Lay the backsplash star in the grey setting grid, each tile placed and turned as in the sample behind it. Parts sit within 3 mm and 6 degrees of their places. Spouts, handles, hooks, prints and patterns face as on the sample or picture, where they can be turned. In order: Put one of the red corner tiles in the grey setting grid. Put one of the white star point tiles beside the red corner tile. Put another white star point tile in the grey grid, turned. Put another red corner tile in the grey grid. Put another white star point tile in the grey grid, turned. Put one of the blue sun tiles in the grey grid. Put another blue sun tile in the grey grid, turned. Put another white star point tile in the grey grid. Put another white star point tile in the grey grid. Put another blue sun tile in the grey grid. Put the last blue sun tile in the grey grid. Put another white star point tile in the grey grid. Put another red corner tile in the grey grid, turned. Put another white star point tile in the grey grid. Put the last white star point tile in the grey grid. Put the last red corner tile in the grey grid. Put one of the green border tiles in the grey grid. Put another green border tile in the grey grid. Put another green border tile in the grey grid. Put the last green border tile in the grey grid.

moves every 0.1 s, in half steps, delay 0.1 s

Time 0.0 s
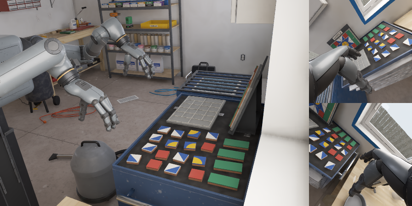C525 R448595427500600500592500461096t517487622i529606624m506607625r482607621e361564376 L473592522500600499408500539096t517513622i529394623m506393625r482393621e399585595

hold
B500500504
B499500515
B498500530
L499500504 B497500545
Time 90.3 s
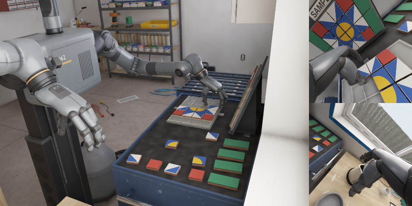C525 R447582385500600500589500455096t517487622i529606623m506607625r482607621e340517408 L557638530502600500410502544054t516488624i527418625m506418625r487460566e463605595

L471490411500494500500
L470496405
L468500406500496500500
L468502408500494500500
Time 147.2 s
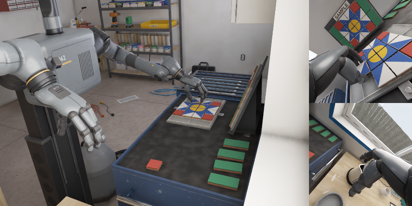C525 R447582384500600500589500455096t517487622i529606623m506607625r482607621e340518408 L543641555525597493415526546040t516484624i526428625m506428625r486458557e434588615

L502502502
L498502500
L496502499
L496502499
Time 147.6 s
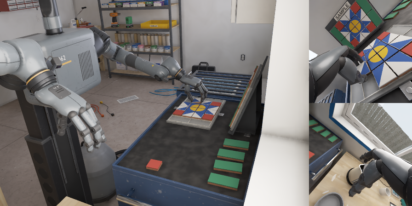C525 R447582385500600500589500455096t517487622i529606623m506607625r482607621e340518408 L543642555526596492415527546039t516484624i526428625m506428625r486458557e434589615

L496502499
hold
L500502500
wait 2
Lt500495499i500503499m500503499
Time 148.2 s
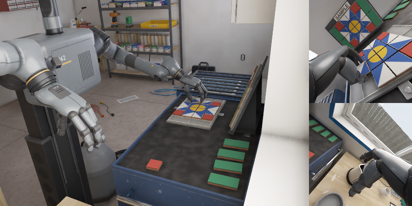C525 R447582384500600500589500455096t517487622i529606623m506607625r482607621e340518408 L542642555526596492415526546039t516484624i526427625m506427625r486458557e433589615

Lt500501500i500501500m500501500
Li500499500m500499500
Lt500502500i500498500m500498500
Lt500503500i500498500m500498500
Lt500504500i500497500m500497500
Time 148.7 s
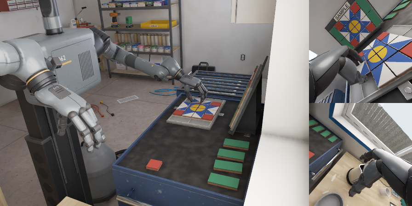C525 R447582384500600500589500455096t517487622i529606623m506607625r482607621e340518408 L542642554526596492415526546042t516484624i526426625m506426625r486458557e433589615

Lt501509500i501492500m500492500r500501503
Lt501509500i501493500m500493499r500502506
Lt501509500r500502507
Lt501508500r500501506
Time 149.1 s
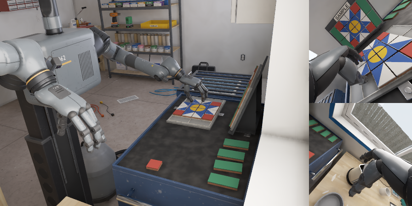C525 R447582384500600500589500455096t517487622i529606623m506607625r482607621e340518408 L542641554526596492415526546052t516488623i527419625m506419625r487459560e433589615

L500498502r500500504
L498492502t501507500
L494482489500500500500
L485472468500500502500t500497500m500501500
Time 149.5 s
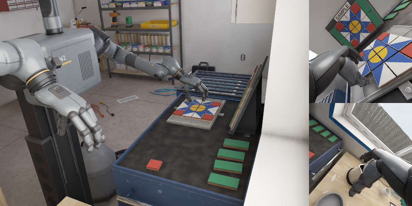C525 R447582384500600500589500455096t517487622i529606623m506607625r482607621e340518408 L542641555525596492415526545060t517494624i527418625m506417624r487460566e433588616

L475472443t500493500
L464484422501498504500
L459494411503498506500
L458498407503498506500
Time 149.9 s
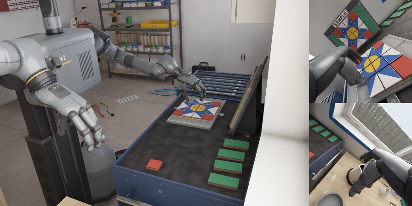C525 R447582385500600500589500455096t517487622i529606623m506607625r482607621e340518408 L537636543523597493414524545056t517490624i527418625m506418624r487460566e434592614

L458500407501498506500e530540471
L456502407501498506500e536540466
L456502407501498506500
L456500407501498506500
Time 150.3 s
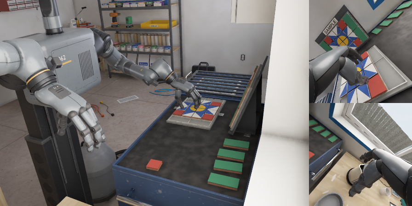C525 R447582385500600500589500455096t517487622i529606623m506607625r482607621e340518408 L527636523519598495412520544054t517489623i527418625m506418624r487460566e440602607

L458502407501498506500
L458502407501498506500
L456502407501498506500
L456502407501498506500
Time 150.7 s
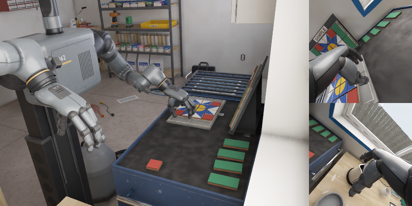C525 R447582385500600500589500455096t517487622i529606623m506607625r482607621e340518408 L518636502515599496411516542054t517489624i527418625m506418624r487460566e450613594

L456502407501500506500e537536420
L458500409501500506500e534530416
L458500409499498508500e527528409
L456502407499498508500
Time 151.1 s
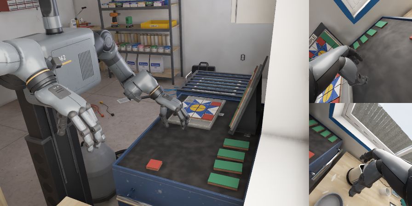C525 R447582384500600500589500455096t517487622i529606623m506607625r482607621e340517408 L508636482512599498410512542054t517489623i527418625m506418624r487460566e458621576

L456502407501498506500
L456502407501498506500
L458502407501498506500
L458502409501498506500e505500408
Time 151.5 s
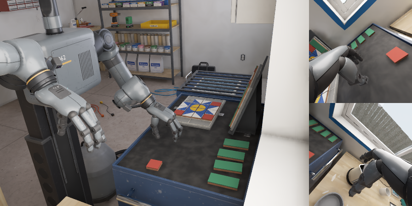C525 R447582384500600500589500455096t517487622i529606623m506607625r482607621e340517408 L498637461507600499409507540054t517489624i527418625m506418624r487460566e461626554

L459504415501500506500e515490423
L465506426499500504500e523484438
L474510447499498504500e516488455
L485514468e502494473
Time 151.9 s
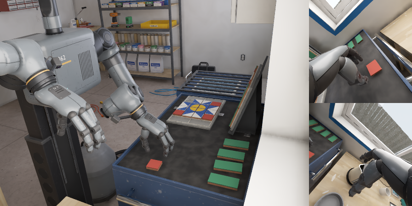C525 R447582384500600500589500455096t517487622i529606623m506607625r482607621e340518408 L489638442503600500408503539054t517489623i527418625m506418624r487460566e464624537

L491512483
hold
hold
hold
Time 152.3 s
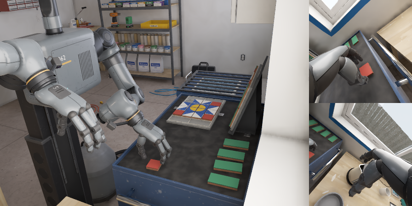C525 R447582384500600500589500455096t517487622i529606623m506607625r482607621e340518408 L487640437502600500408502538054t517489623i527418625m506418624r487460566e464623533

hold
hold
L502514502
L502528502
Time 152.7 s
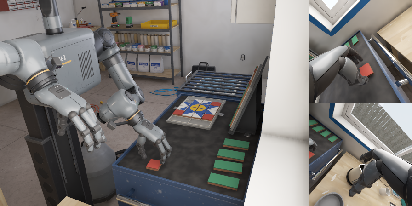C525 R447582384500600500589500455096t517487622i529606623m506607625r482607621e340518408 L487640437502600499408502539054t517489623i527418625m506418624r487460566e464624533

L500528500
L500518500
L500510500
hold
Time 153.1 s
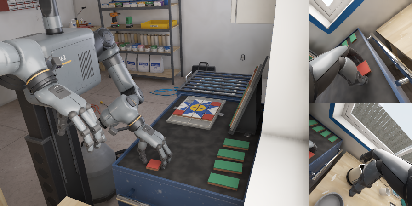C525 R447582384500600500589500455096t517487622i529606623m506607625r482607621e340518408 L487646438501600499408502538054t517489623i527418625m506418624r487460566e464624535

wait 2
Lt499495500i500505500m500505500
Lt499489500i499511500m500511500
Lt500489500i499512500m500512500
Lt500490500i499506499m500505500
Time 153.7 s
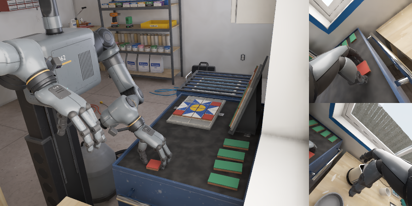C525 R447582384500600500589500455096t517487622i529606623m506607625r482607621e340518408 L487646437502600499408502538045t517485624i526422625m506423624r487460566e463624535

Lt501499499i500501499m500500499
Lt501494499i500502499m500501499r500500499
Lt501492498i500505499m500504498r500500497
Lm500504499
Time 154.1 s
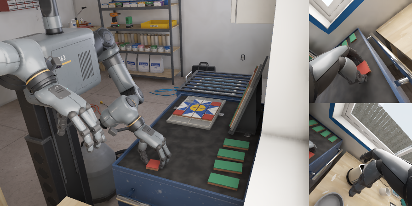C525 R447582384500600500589500455096t517487622i529606623m506607625r482607621e340518408 L487646437501600499408502538041t517483623i526425625m506425624r487460566e463624535

L500494502t500492499m500505499r500500497
L500482502500502500500r500500497
L501468506
L504456514r500500497
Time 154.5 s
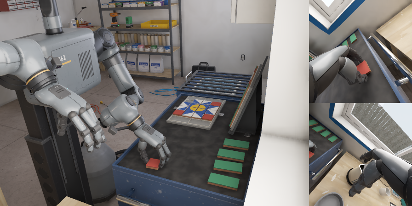C525 R447582384500600500589500455096t517487622i529606623m506607625r482607621e340518408 L487644438502600499408502539040t517483623i526426625m506426624r487460562e464624535

L513454536500500498500
L526466569501500494500t501491499m500504499r500499497
L534480592501502494500e512502583
L537492600499502494500e506498598
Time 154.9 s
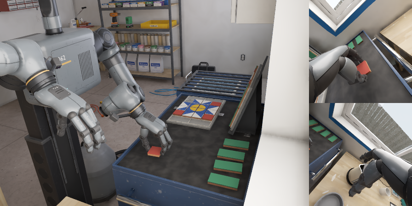C525 R447582384500600500589500455096t517487622i529606623m506607625r482607621e340518408 L490635446504600499408504539040t516483623i526426624m506426624r487459559e465624540

L537498602499502494500r500499498e497494604
L535502600501502496500e489490605
L535502598501500496500e483482604
L537500598501500494500e477474606
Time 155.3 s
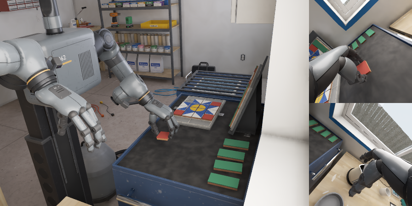C525 R447582385500600500589500455096t517487622i529606623m506607625r482607621e340518408 L498635468508600499409507541040t516483623i526426624m506426624r487458557e465623563

L537500600501502494500e471466607
L537502600499502494500e465458604
L537502600499502494500e460450601
L535500600501502494500e455442594
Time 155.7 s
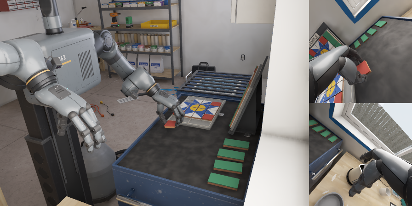C525 R447582384500600500589500455096t517487622i529606623m506607625r482607621e340518408 L507635490512599498410512542040t517483623i526426624m506426624r486458556e458616586

L535500598501500494500e448436584
L537502598499500494500e444432575
L537502598499502494500e441434565
L537502600501502494500
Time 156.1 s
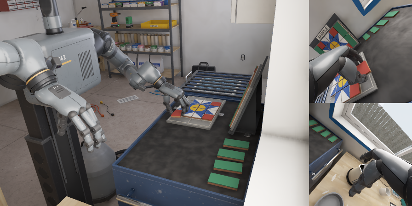C525 R447582384500600500589500455096t517487622i529606623m506607625r482607621e340518408 L515635512516599497411515543040t517483623i526426624m506426624r486458556e446601606

L537500600501500494500
L537500600501500494500
L537502600501502494500
L537502600501502494500
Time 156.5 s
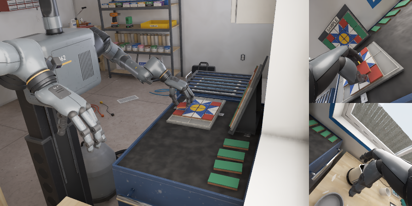C525 R447582385500600500589500455096t517487622i529606623m506607625r482607621e340518408 L523635534520598497412519544040t517483623i526426624m506426624r486458556e433589615

L534502592499500494500
L530504580499500496500
L523508561e491470509
L514510540502500498500e497482505
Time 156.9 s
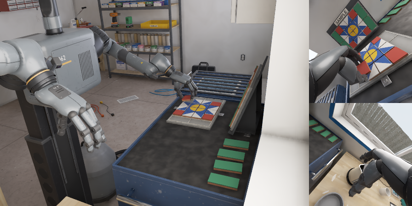C525 R447582385500600500589500455096t517487622i529606623m506607625r482607621e340518408 L530636554524597496414523545040t517483623i526426624m506426624r486458556e426579619

L507510521e494494503
L503504508e498500500
Le500502500
hold
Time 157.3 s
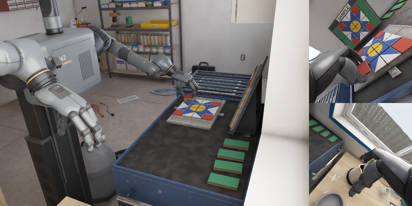C525 R447582385500600500589500455096t517487622i529606623m506607625r482607621e340518408 L533638560524597497414523545040t517483623i526426624m506426624r486458556e426577620

hold
L498510500500500498500
L498518500499500496500
L498518500
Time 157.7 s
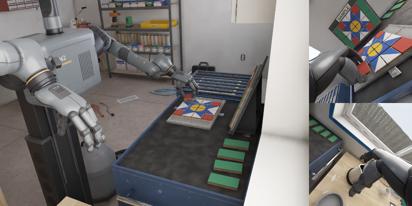C525 R447582384500600500589500455096t517487622i529606623m506607625r482607621e339518408 L532639560525597497414524545040t517483623i526426624m506426624r486458556e425578619

L498514498
L498508498
L496502499
L496500499
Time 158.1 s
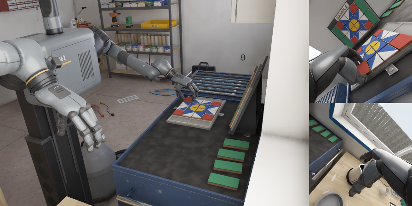C525 R447582385500600500589500455096t517487622i529606623m506607625r482607621e339518408 L532642560526596496414525545040t517483623i526426624m506426624r486458556e424581618

L496500499
L498500500
hold
hold
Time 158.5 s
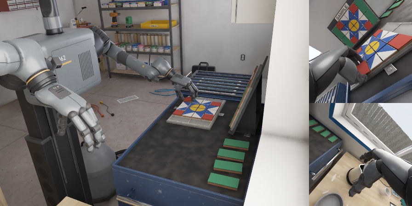C525 R447582385500600500589500455096t517487622i529606623m506607625r482607621e339518408 L531642560526596496414525545040t516482623i526426624m506426624r486458556e423581618

Lt500494500i500503500m500503500
Lt500498500i500501500m500501500
Lt500501500i500499500m500499500
L500500500t500501500i500499500
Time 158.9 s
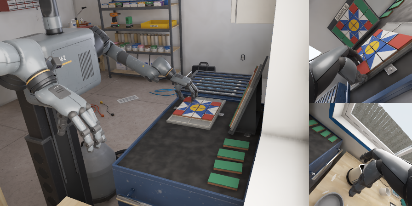C525 R447582384500600500589500455096t517487622i529606623m506607625r482607621e340518408 L531642560526596496414525545041t516483624i526425625m506425625r486458556e423581618

Lt500502500i500498500m500498500
Lt500503500i500498500m500498500
Lt500506500i501494500m500494500r500501502
Lt500510500i501489500m500489500r500501505
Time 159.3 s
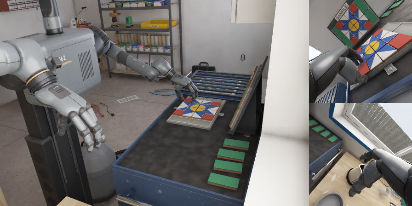C525 R447582385500600500589500455096t517487622i529606623m506607625r482607621e340518408 L531642560526596496414525545045t516485624i526423625m506423625r486458556e424581618

Lt501514500i501485500m500485500r500502506
Lt501517500i501485500m500482500r500502506
Lt501518499i502483500m500482500r500501505
Li501488499m500487500r500500504
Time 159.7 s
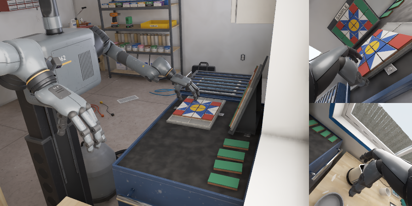C525 R447582385500600500589500455096t517487622i529606623m506607625r482607621e340518408 L531642560526596496414525545075t517499624i528408625m506408625r487460562e424581618

hold
Li500497500
hold
hold
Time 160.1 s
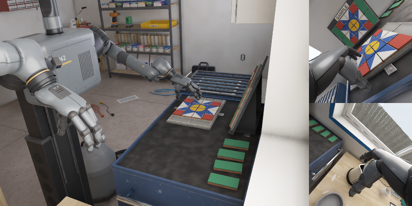C525 R447582385500600500589500455096t517487622i529606623m506607625r482607621e340518408 L531642560526596496414525545096t517511622i529395624m506395625r487460566e424581618

hold
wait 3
L500498500
L500492500
L499484496
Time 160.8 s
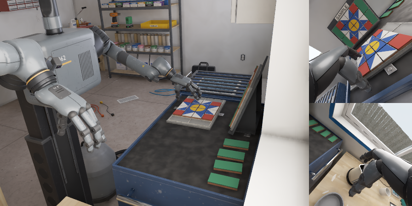C525 R447582385500600500589500455096t517487622i529606623m506607625r482607621e339518408 L531642560526596496414525545096t517511622i529397624m506395625r487460566e424581618

L502476475
L507472452498498502500
L513478425501498504500
L516488405501498506500e577532485
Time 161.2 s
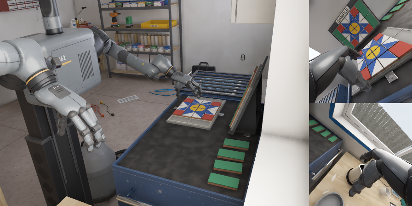C525 R447582385500600500589500455096t517487622i529606623m506607625r482607621e340518408 L532637555526597496414525544096t517511622i529397625m506395625r487460566e426582618

L517496398501498506500
L517498398501500506500
L515498399499500506500
L515498399499498506500
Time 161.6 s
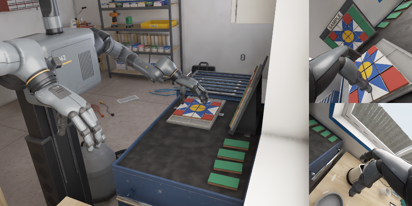C525 R447582384500600500589500455096t517487622i529606623m506607625r482607621e340518408 L536636533521598497412520544096t517511622i529397625m506395625r487460566e445590613

L517498396499498506500
L517498396501500506500
L517498396501500506500
L517498396499498506500
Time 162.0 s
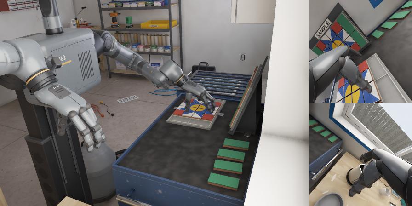C525 R447582385500600500589500455096t517487622i529606623m506607625r482607621e340518408 L539636511516599498411515543096t517511622i529397625m506395625r487460566e463600600

L515498399499498506500
L515498399499500506500
L515500399499500506500
L517500398499498506500
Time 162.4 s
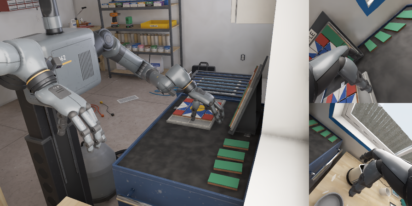C525 R447582384500600500589500455096t517487622i529606623m506607625r482607621e340518408 L543636488511599499410510542096t517511622i529397625m506395625r487460566e477607580

L522500400501498506500
L526500401501500506500
L532504402499500506500
L537506408499498504500
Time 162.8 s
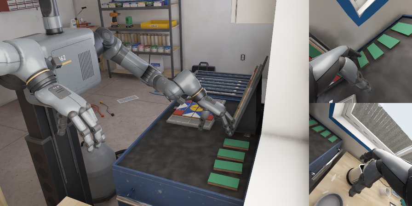C525 R447582384500600500589500455096t517487622i529606623m506607625r482607621e340518408 L547636465506600500409505541096t517511622i529397625m506395625r487460566e487608557

L537510420499498504500e522474418
L533514437499500504500
L522516460498500502500
L511516480
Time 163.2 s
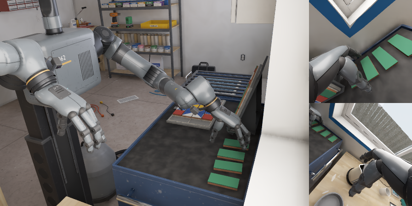C525 R447582384500600500589500455096t517487622i529606623m506607625r482607621e340518408 L555638447501600500409501540096t517511622i529397625m506395625r487460566e492603538

L505512495
hold
hold
hold
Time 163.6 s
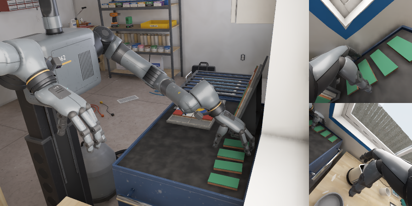C525 R447582385500600500589500455096t517487622i529606623m506607625r482607621e340518408 L557640444501600500408501540096t517511622i529397625m506395625r487460566e492602535

hold
hold
L500514502
L500526502
L500526500
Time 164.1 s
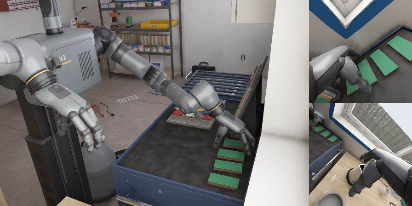C525 R447582384500600500589500455096t517487622i529606623m506607625r482607621e340518408 L557641445501600499408501540096t517511622i529397625m506395625r487460566e491603535

L500518500
L500510500
hold
hold
